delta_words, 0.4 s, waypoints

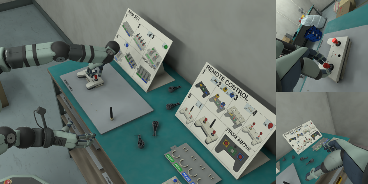R -197 836 748, 42 40 81, 85 13 -51, 81, tips 13 -10 103, 18 89 104, 3 90 105, -11 90 102. L -220 1033 1308, 0 100 -1, 100 1 4, 24, tips 13 -21 104, 20 -57 105, 5 -58 105, -8 -33 55. Base. Camera 1099, 0 66 75, 100 0 0

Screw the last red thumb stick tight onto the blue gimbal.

R right 0 tipaway 0 L right 1 down 1 tipaway 0 close 11t500495500i500508500m500505500r500500500 B500500500
